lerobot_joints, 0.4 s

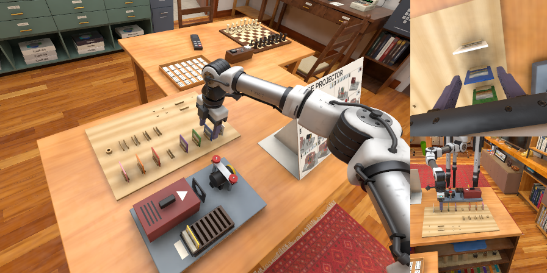R joints 32 87 -97 67 -90 82 -75, 875 16 51, 0 0 -100, -94 -35 0, 66. Torso joints 665. Base. Camera 402 205 578, 62 -24 -75, -26 -96 9
{"j1.pos": 31.9, "j2.pos": 87.0, "j3.pos": -97.0, "j4.pos": 66.9, "j5.pos": -90.0, "j6.pos": 82.5, "j7.pos": -75.2, "grip.pos": 60, "t1.pos": 665.2, "forward.pos": 0.0, "left.pos": 0.0, "turn_left.pos": 0.0}

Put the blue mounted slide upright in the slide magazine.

{"j1.pos": 32.0, "j2.pos": 87.0, "j3.pos": -97.0, "j4.pos": 67.0, "j5.pos": -90.0, "j6.pos": 82.5, "j7.pos": -75.0, "grip.pos": 40, "t1.pos": 665.2, "forward.pos": 0.1, "left.pos": 0.1, "turn_left.pos": 0.0}
